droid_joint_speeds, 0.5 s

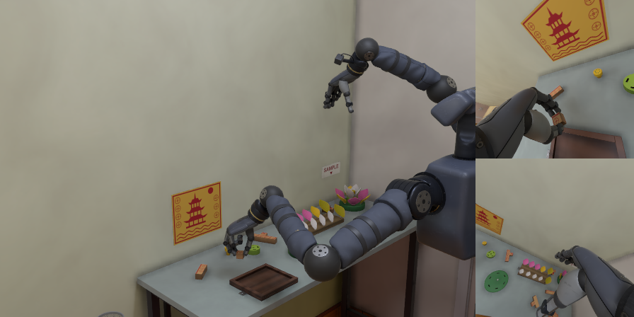R joints 144 -12 -88 50 -76 100 -117, 451 141 1220, 0 0 -100, 100 0 0, 96, tips 15 -12 123, 21 106 124, 4 106 125, -13 107 122, -28 104 102. L joints -8 70 19 112 43 -85 54, 454 542 794, 0 0 -100, -73 -68 0, 18, tips 15 -31 124, 24 -64 125, 6 -64 125, -10 -41 58, -22 -41 53. Torso joints 518. Base. Camera -834 1361 1509, 82 -52 -26, -54 -84 -2

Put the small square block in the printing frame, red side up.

[0.00, 0.00, 0.00, 0.00, 0.00, 0.00, 0.00, 0.00, 0.000, 0.000, 0.000, 0.000, 0.000, 0.000, 0.000, 0.000, 0.000, 0.000, 0.000, 0.000, 0.000, 0.000, 0.000, -0.40, -0.27, 0.68, -0.03, 0.97, 0.26, -1.97, 0.97, 0.000, 0.000, 0.000, 0.000, 0.000, 0.000, 0.000, 0.000, 0.000, -0.001, -0.004, -0.005, -0.001, -0.002, -0.003, 0.001, 0.000, 0.000, 0.000]
